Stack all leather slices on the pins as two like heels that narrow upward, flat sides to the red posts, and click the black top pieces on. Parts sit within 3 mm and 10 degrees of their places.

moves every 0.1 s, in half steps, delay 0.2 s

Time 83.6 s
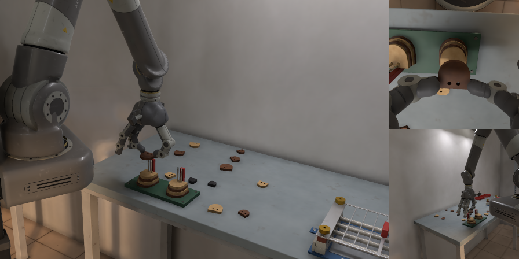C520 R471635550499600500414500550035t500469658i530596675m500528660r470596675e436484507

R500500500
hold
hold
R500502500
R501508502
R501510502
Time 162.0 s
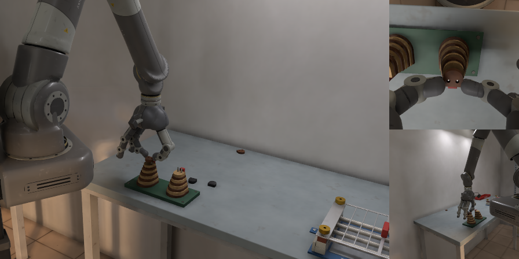C520 R471638551500600500414500550020t500476659i530595676m500519660r470595676e436486510

R500508500t500505498m500492497
R500502500t500499500m500500501
Rt500498500m500502500
Rt500497500m500503500
Rt500495500m500505500
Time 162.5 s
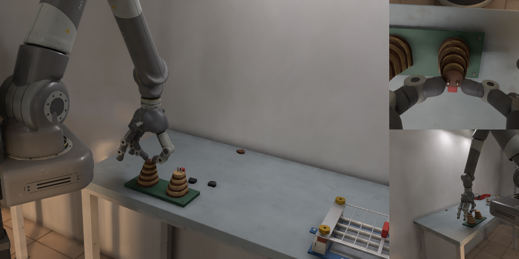C520 R471640551500600500414500550020t500476659i530595676m500519661r470595676e437487512

Ri500513493m500506500r500513493
Rt500498499i500520489r500517491
Ri500520488r500517490
Rt500501500i500516489m500500499r500515490
R508490504t500497500i500510492m500503499r500513490e492498498
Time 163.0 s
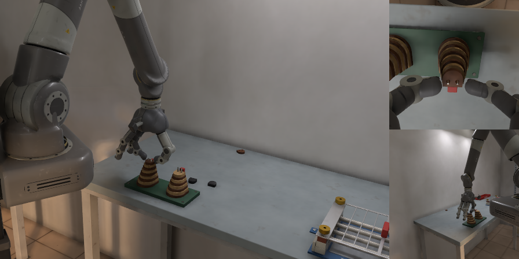C520 R471640551500600500414500550031t500471658i530607670m500525661r470605671e437487512

R517474515i500507494m500503500
R540472536500498500500r500505495
R569482564502494499500i500502498r500503498
R590494581503490498500
R595502585505488497500
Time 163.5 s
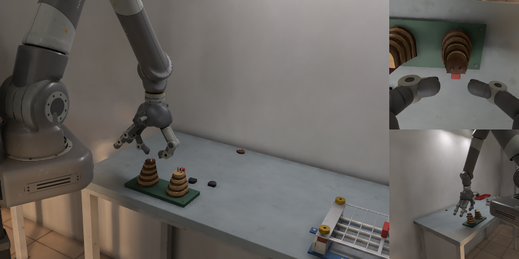C520 R475636554500600500413500550036t500469658i530624658m500528660r470623658e437487511

R594508583509488496500e550544543
R595512585511486495500
R595514585513486494500
R595516585514488495500
R595518585515488497500
